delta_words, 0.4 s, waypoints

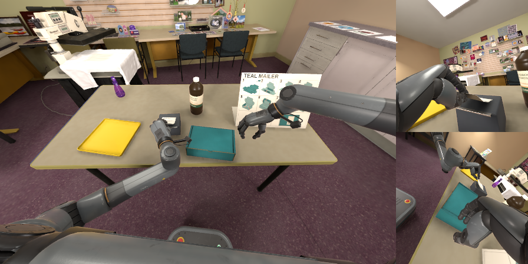R 232 461 383, -1 100 -5, -98 0 21, 32, tips 17 23 123, 26 71 125, 6 71 125, -15 72 121. L -166 468 467, -6 56 82, 61 68 -42, 0, tips 16 -40 122, 24 -49 124, 6 -44 64, -13 -42 57. Base. Head 6 49. Camera 1309, 0 75 66, 100 0 0

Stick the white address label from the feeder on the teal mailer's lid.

R right 0t500499500i500500500m500500500r500500500 L up 56 away 5 tipaway 0t502496499i499506498m500499500r500500500 B500500500 E499500
